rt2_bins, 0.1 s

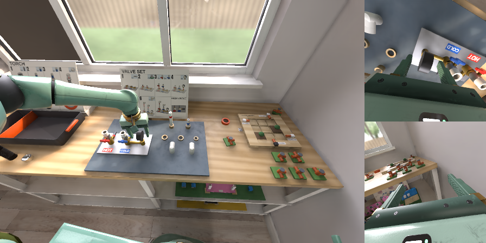R 237 -531 30, 98 -20 -7, -20 -98 -3, 110. L 496 289 97, 0 0 -100, -29 96 1, 64. Camera 146 14 594, 69 12 -71, 18 -98 0

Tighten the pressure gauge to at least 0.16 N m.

0 128 128 128 128 128 128 0 128 128 128 128 128 167 106
